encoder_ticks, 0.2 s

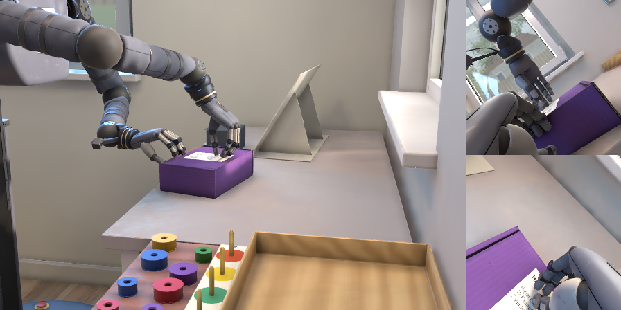R joints 78 10 -99 79 53 -67 72, 573 41 89, -16 -2 -99, 98 13 -16, 4, tips 15 38 124, 21 57 126, 4 58 126, -13 56 122, -27 59 109. L joints 11 35 -73 112 -68 -59 97, 438 51 51, 73 -16 -67, -65 14 -75, 20, tips 15 -29 124, 21 -64 125, 4 -64 125, -13 -65 121, -28 -67 109. Torso joints 721. Base. Camera 922 -1394 436, -21 95 -24, 98 22 0
2936,2162,923,2952,2653,1290,2870,4,15,38,124,21,57,126,4,58,126,-13,56,122,-27,59,109,2178,2445,1218,3321,1272,1371,3149,20,15,-29,124,21,-64,125,4,-64,125,-13,-65,121,-28,-67,109,721,0,0,2048

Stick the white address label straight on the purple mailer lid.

2936,2162,904,2979,2649,1285,2901,10,15,38,124,22,66,128,4,59,127,-13,56,122,-27,58,109,2179,2446,1219,3321,1274,1372,3150,20,14,-29,124,21,-63,125,4,-64,125,-12,-65,122,-28,-66,109,720,0,0,2048
